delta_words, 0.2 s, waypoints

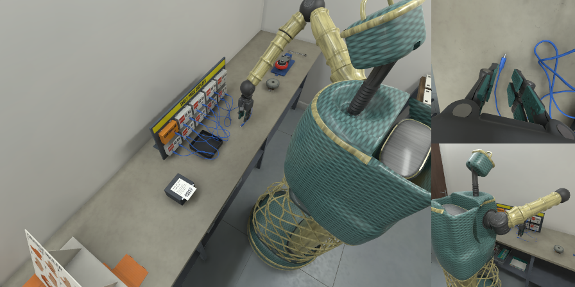R 145 1047 983, -3 100 -3, -75 0 66, 30. Base. Camera 1912, -3 81 59, 100 4 0

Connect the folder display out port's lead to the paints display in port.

R right 2 down 14 near 3 close 7 B500500500
